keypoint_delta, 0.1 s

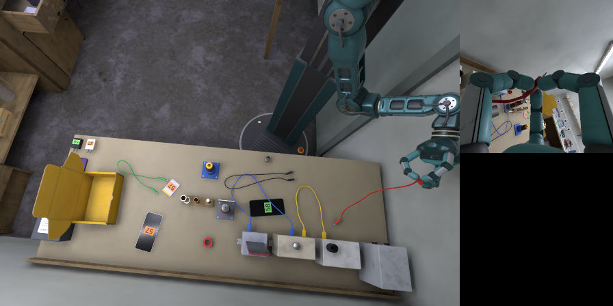R 526 609 109, -66 0 -75, -64 -54 56, 8, tips 0 -12 136, 10 6 136, -12 7 136. Base. Camera 1072, 1 95 30, 100 -1 0

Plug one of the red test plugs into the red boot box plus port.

R506521522501502500510511489t500505497i499499501m507493493 B500500500
